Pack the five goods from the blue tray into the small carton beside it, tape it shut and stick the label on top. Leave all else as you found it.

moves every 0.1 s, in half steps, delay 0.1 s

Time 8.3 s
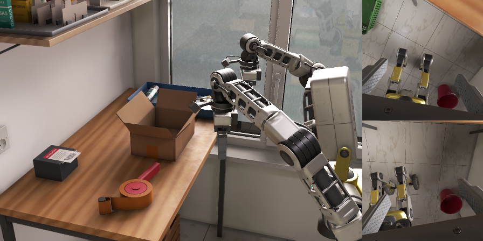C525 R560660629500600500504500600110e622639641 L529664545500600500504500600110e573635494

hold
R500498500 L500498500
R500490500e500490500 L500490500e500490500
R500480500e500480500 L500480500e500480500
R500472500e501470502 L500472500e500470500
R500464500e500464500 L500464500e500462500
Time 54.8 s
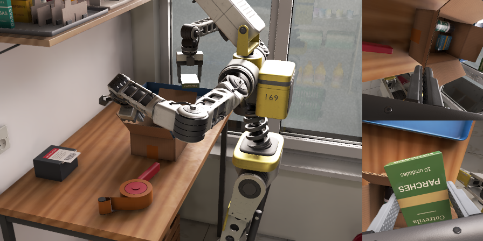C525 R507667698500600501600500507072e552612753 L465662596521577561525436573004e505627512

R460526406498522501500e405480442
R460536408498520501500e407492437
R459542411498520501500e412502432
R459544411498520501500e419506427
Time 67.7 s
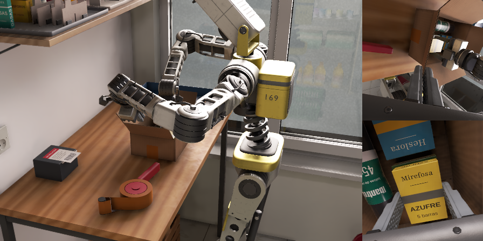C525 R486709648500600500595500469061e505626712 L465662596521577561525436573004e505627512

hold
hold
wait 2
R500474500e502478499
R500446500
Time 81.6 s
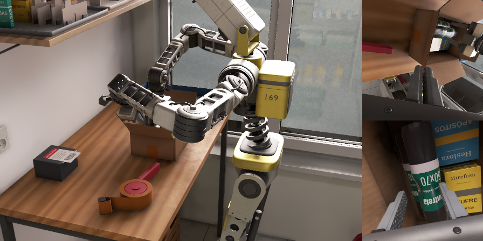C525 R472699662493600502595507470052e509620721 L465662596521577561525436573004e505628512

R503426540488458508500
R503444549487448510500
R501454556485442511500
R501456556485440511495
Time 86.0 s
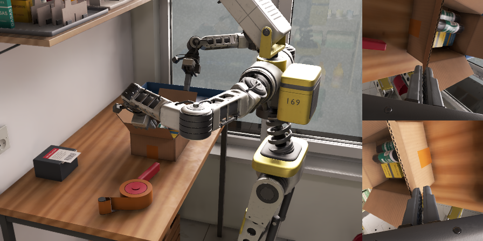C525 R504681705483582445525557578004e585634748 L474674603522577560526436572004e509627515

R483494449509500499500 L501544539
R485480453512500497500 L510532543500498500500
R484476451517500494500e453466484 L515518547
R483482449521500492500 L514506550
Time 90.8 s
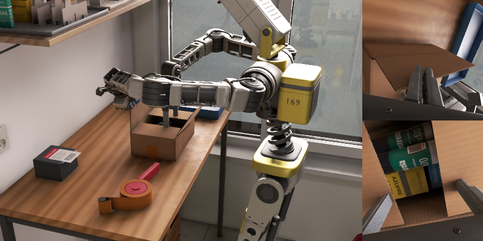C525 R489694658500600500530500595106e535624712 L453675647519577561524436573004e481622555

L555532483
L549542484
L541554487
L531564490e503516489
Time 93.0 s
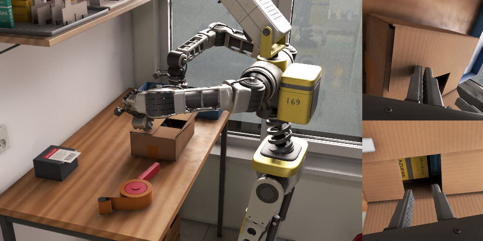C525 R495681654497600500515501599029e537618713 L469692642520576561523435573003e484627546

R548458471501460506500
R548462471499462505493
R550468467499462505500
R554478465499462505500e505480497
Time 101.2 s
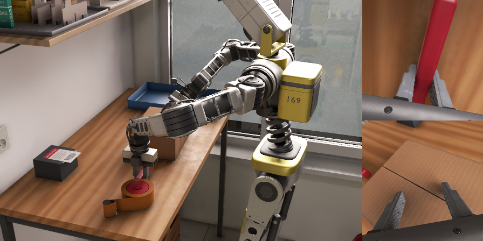C525 R480692656431562464454500589060e557642735 L464717580500600501597500474022e498630524

L464494491496422500500
L465496484498418501500e491496505
L468498478498416501500e499496503
L470498474497416499500e500498500
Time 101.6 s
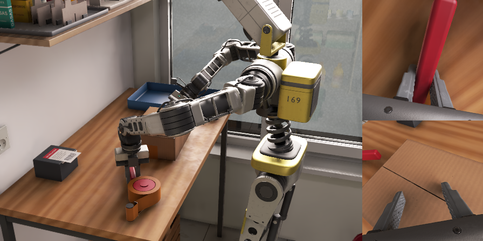C525 R480692656431562464454500589060e557642735 L456716578500600500595500530022e496630526

L477498470496416498500e502500496
L482498467499416498500e506500491
L490498464499414498500e512500488
L496498463499414498500e514500484
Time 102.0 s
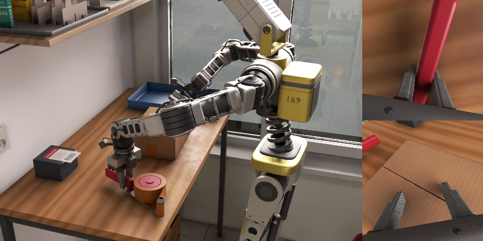C525 R480692656431562464453500589060e557642735 L451716572499600500559500580022e497630525

L501498464499414498500e517500482
L508498463499414498500e521500478
L514498466501416497500e526500477
L521498469501416497500e528502476
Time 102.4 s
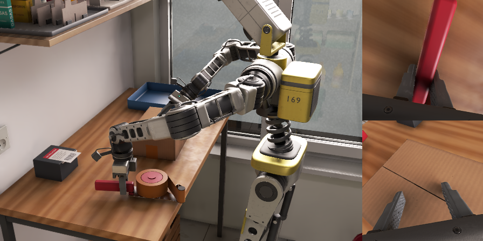C525 R480692656431562464454500589060e557642735 L451716563499600499499501600022e501631521

L527498472501414497500e531502474
L531498474501414497500
L535498481502414496500
L538500489502416496500
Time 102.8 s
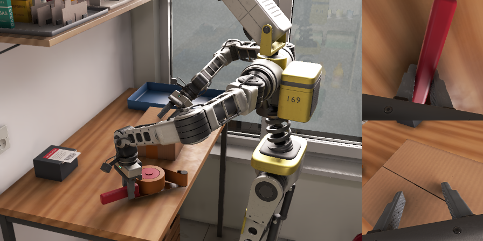C525 R480692656431562464454500589060e557642735 L457716557500600499440500580022e507631515

L539502495503420498500
L537502499502426499500
L531502500502438499500
L523502503503452498500
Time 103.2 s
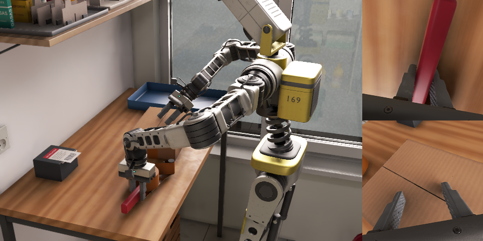C525 R480692656431562464453500589060e557642735 L465716555500600499405500532022e513632511

L515504502504468500500
L508508502501480502514
L505506501499490503500
L503504501
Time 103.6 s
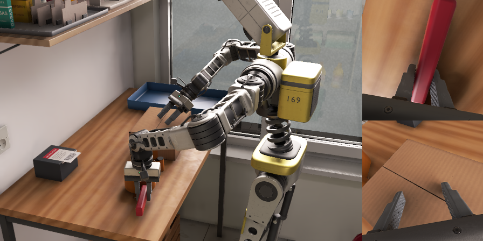C525 R480692656431562464454500589060e557642735 L468718555500600500400500506036e516632510

hold
hold
hold
L500500500502500499500
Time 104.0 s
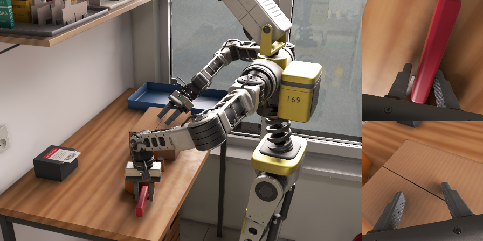C525 R480692656431562464454500589060e557642735 L469718555499600500400499504036e516632510

L499500498509500499500
L498500497518500499500
L499500494527500498500
L498500492534500498500e539506483
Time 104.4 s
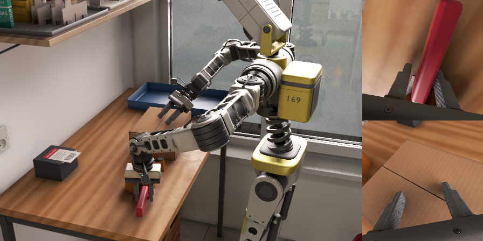C525 R480692656431562464453500589060e557642735 L469718555500600509400500504036e518632509

L498498492539500499500e540508485
L498498492539500499500e530508488
L499498491538500498500e521504492
L499500491538502498500
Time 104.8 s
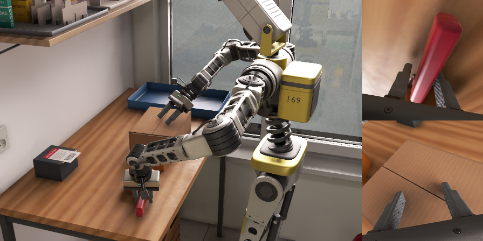C525 R480692656431562464454500589060e557642735 L469717553501593536400500504036e525633506

L499498491538502498500
L498496492540500497500
L499498491540500497500e483496506
L498498489538500500500e472494508
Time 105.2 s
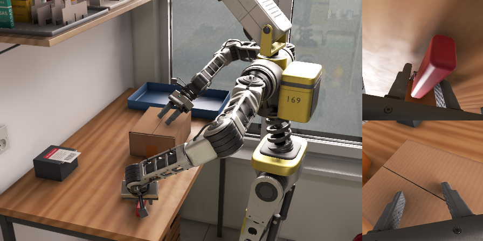C525 R480692656431562464454500589060e557642735 L469717551503579561400501504036e527634505

L499498491531500500500
L497498495523500500500
L497498499513500499500
L498500501504500500500
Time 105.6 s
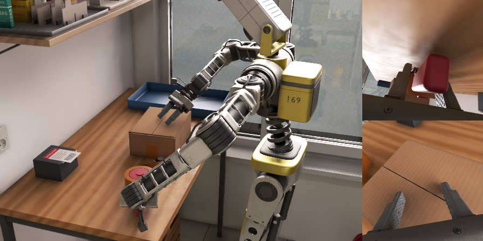C525 R480692656431562464454500589060e557642735 L468717549503565576400500504036e521633507

L498500501
hold
L497500499500500500492
L496500498500504500500
L493500497500506500500
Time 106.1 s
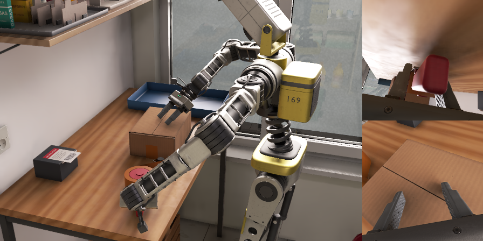C525 R480692656431562464454500589060e557642735 L468716549503564577400500504027e521634508

hold
hold
hold
L500502500500500500472
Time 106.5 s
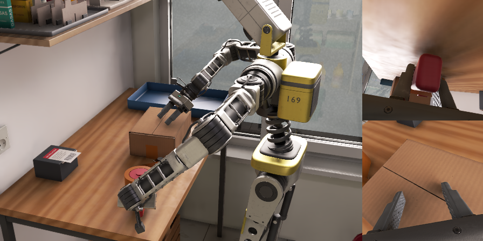C525 R480692656431562464454500589060e557642735 L468716548505564576400500507028e519634508

hold
hold
hold
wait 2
L497478499
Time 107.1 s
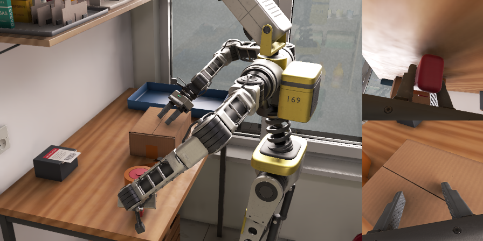C525 R480692656431562464454500589060e557642735 L468716548505564577400500507022e519634508

L497450499
L497416507503502505500
L500394512505506511500e558490476
L499390522503510520500
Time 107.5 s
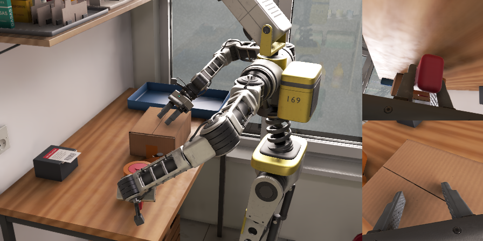C525 R480692656431562464453500589060e557642735 L467707548505566575400499508022e526633505

L497398530501512528500
L494408536502514534500
L494416536502516534500
L494420536502518534500
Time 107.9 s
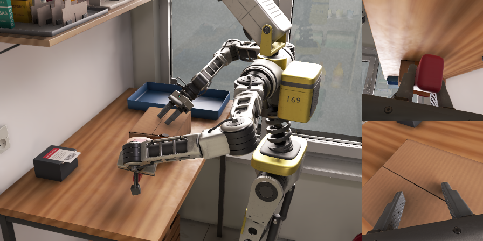C525 R480692656431562464454500589060e557642735 L467686554499568573403481517022e537631502

L494420536502516534500
L496422535502516534500
L496420535500516535500e509512499
L495420534500516535500
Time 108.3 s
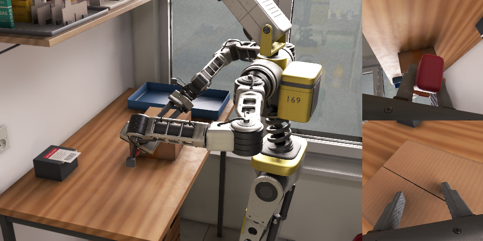C525 R480692656431562464454500589060e557642735 L466669561491569572414458529022e541631501

L493420535502516534500
L496422535501516532500
L496420535499516533500
L495422538499516533500
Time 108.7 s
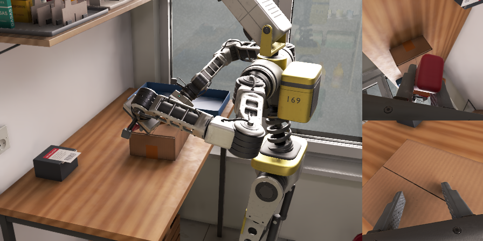C525 R480692656431562464454500589060e557642735 L465653568482567572432439540022e540633502

L496422540501516532500
L494426541501516532500
L495428545499516533500
L495434550497516534500
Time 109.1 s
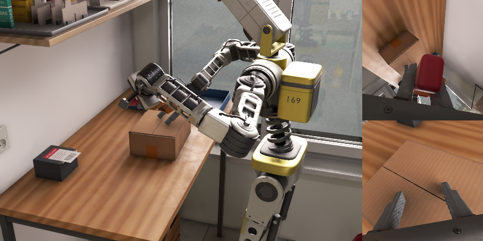C525 R480692656431562464454500589060e557642735 L465637576474564572455426549022e535632503

L496440554496514533500
L494446560495514534500
L494452567494514532500
L494458571494514532500
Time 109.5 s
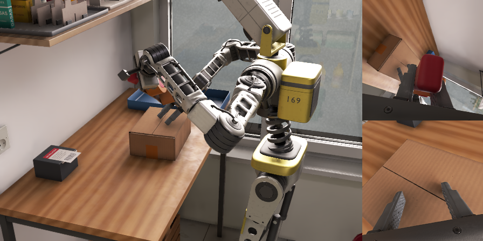C525 R480692656431562464454500589060e557642735 L464624588466561572481421558022e525630505

L495462576492514533500
L495466576492514533500
L496468575491514531500e449474536
L496474563494512525500
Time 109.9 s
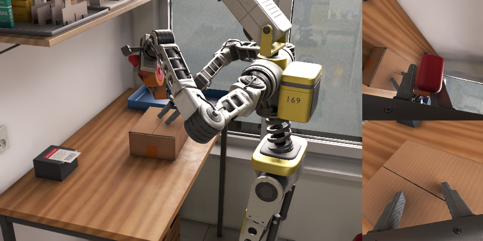C525 R480692656431562464454500589060e557642735 L463616603458557571507424565022e513626512

L498480546497508518500
L497490523498504508500
L500494507501502502500
hold
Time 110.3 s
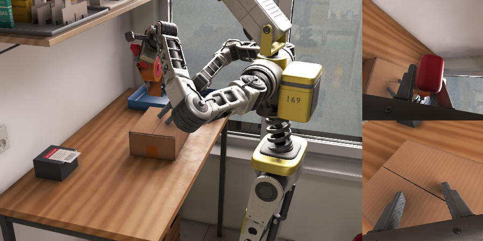C525 R480692656431562464454500589060e557642735 L462612614455555570521430568022e505622518

L499498498506500499500
hold
hold
R503522501 L505498523502500499500
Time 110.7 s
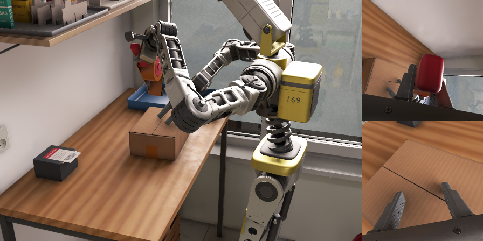C525 R480692656431562464454500589060e557642735 L462612613455554571521429568022e506622517

R503526501 L511496549500498500500
L519494577498498501500
L522492594496498500500
L525490602496498500500
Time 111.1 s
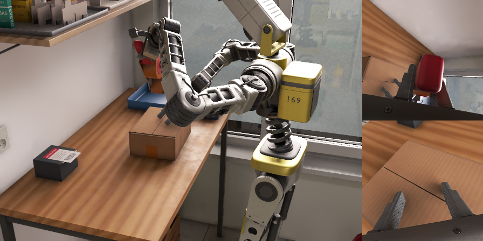C525 R480692656430562463453500588060e557642735 L465611622453555569521431569022e499619524

L526490604497498499500e451450593
L526492604497498499500e461450597
L526490604497498502500e469450603
L526494604495498503500e478452607
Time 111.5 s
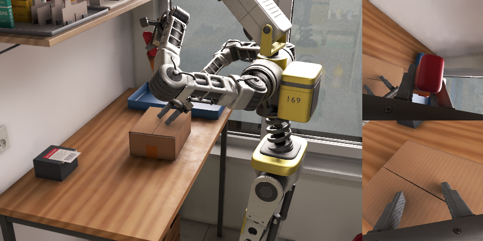C525 R480692656430561463453500588060e557642735 L470610644451558565520435573022e488608544

L526500601494498501500e488456608
L525514599489500502500e497464610
L523528596483500503500e503472613
L521540592480500505500e510478613
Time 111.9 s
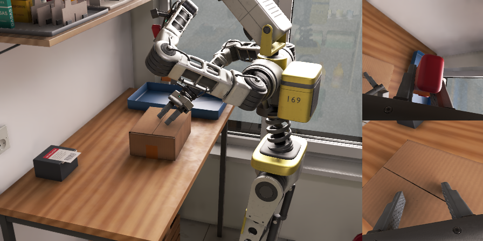C525 R480692656430561463453500588060e557642735 L476611666449562560520441578022e485598567

L522548590478502506500e517484612
L519556585477502505500e522494609
L516566577475500506500
L513578564474500507500
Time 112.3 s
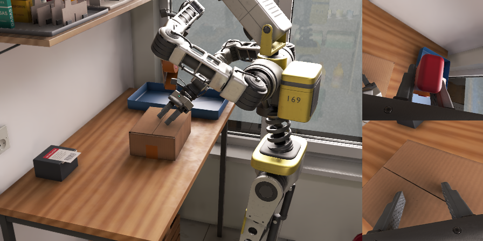C525 R480692656430561463453500588060e557642735 L481621686446569548522457588022e489595592

L512588554474502507500
L508592544475502506500
L506586534477500505500e526528566
L501560509483500503500
